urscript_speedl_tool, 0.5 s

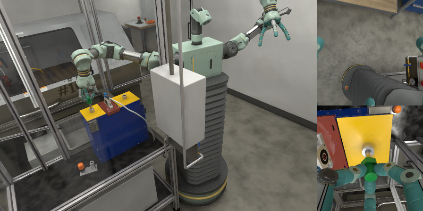R -445 567 1029, -15 99 8, -99 -15 -4, 13, tips 0 -14 145, 13 7 145, -12 7 145. L 605 384 1196, 3 81 -58, -36 -53 -77, 142, tips 0 82 147, 71 -41 147, -71 -41 147. Base. Camera 1001, -5 53 84, 100 9 0

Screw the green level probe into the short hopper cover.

speedl(in_tool([0.005, -0.006, 0.056, 0.03, 0.00, 0.00]), a=5) # right
rq_move(255) # right
set_thumb([0.000, 0.000, 0.000]) # right
set_index([0.000, 0.000, 0.000]) # right
set_middle([0.000, 0.000, 0.000]) # right
speedl(in_tool([0.001, 0.000, 0.000, 0.00, 0.00, 0.00]), a=5) # left
rq_move(0) # left
set_thumb([0.000, 0.000, 0.000]) # left
set_index([0.000, 0.000, 0.000]) # left
set_middle([0.000, 0.000, 0.000]) # left
set_base([0.000, 0.000, 0.000])
